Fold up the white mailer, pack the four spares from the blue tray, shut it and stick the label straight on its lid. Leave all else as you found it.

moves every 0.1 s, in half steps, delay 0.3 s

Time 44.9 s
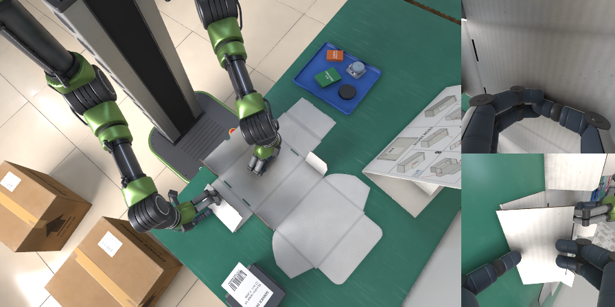C570 R468703278569565532547426547043t500469630i512530630m488529631e398635342 L504711307483589458564542564000t500502624i512497625m488498628e478631399

R510512516476500526500i500500501 Lt500487490i500511496m500511492
R516510516482500518500 Lt500488491i500511497m500511493
R518506518 Lt500489492
R518504520 Lt500490493
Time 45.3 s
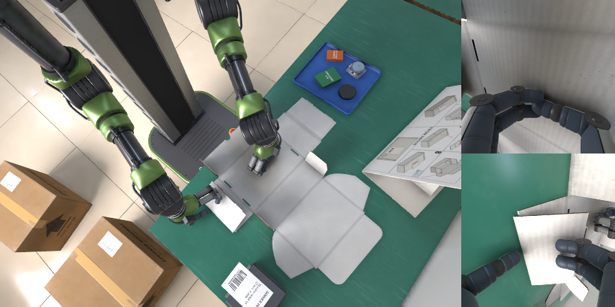C570 R466707279555581518560446559042t500470629i512530630m488529631e394635346 L504711307483589458564542564000t500501623i512498625m488499628e478631399

R514504516i500502501
Lt500489493i500511498
R506506508502500500500 Lt500491494i500510499m500510495
R506506508i500503501 Lt500494496i500507501m500507497
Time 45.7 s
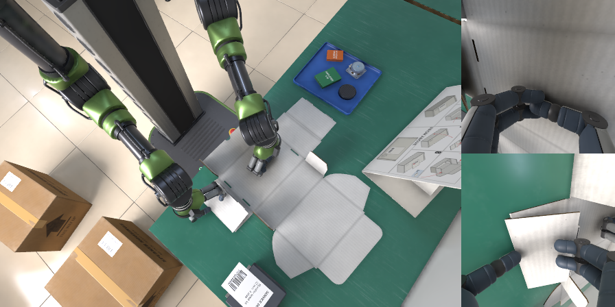C570 R468707281550585513563454562042t500469629i512528630m488529631e393635346 L504711307483589458564542564000t500499623i512499624m488500627e478631399

Lt500499499i500503503m500503499
Rt500502501 Lt500502501i500500504m500500501
Lt500505502i500497505m500497502
Rt500501500i500501501m500499500 Lt500506503i500496506m500496503
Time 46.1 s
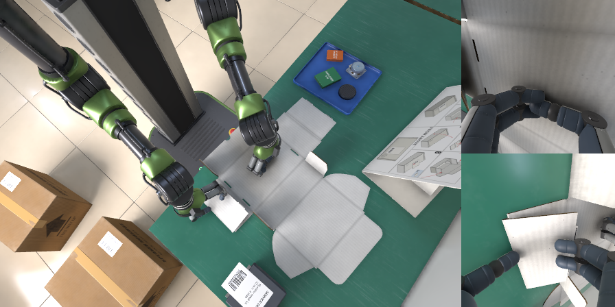C570 R468707281550586512563454563044t500468629i512529630m488529631e393635346 L504711307483589458564542564000t500499624i512499624m488500628e478631399

R504504506506500496500t500503499i500498500m500498499 Li500496506m500496503
R504502504510498494500t500506498i500496499m500496499 Lt500505503i500496506
R502496502514498490500t500507498i500496499m500496499 Lt500501501i500499504m500499501
R502490502516498488500i500496499 Lt500494496i500505501m500505497
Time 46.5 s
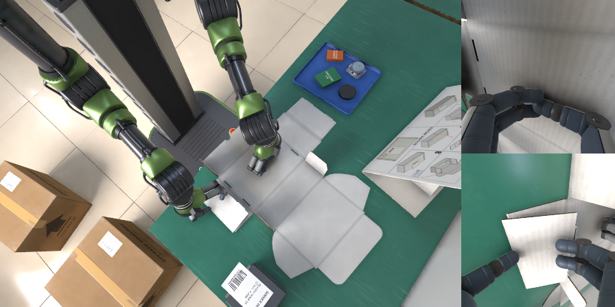C570 R468707282550586512563454563045t500467629i512529630m488529631e393635346 L504711307483589458564542564000t500503624i512498625m488498628e478631399

R502482502516500486500i500498500 Lt500487491i500510497m500511493
R502476504518500484500t500505499i500500501m500501500 Lt500487491i500511497m500511493
R504470506518500482500t500503500i500501501
R504466506518500480500i500502501 Lt500490493
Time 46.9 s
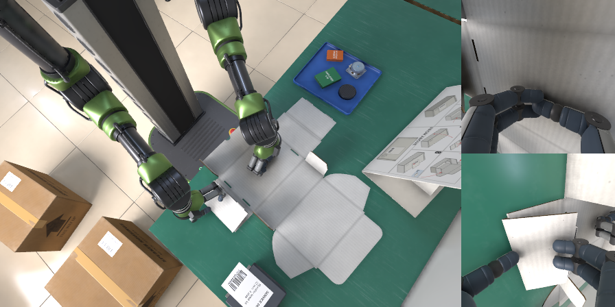C570 R468706281553583519560447560041t500468629i512526629m488525630e394635346 L504711307483589458564542564000t500501623i512498625m488499628e478632399

R506468506514500484500t500502500m500502500 Lt500490493m500511494
R506478506510500488500m500502501 Li500511498
Rt500502500i500502501 Lt500489493
Lt500492495i500508500m500508496
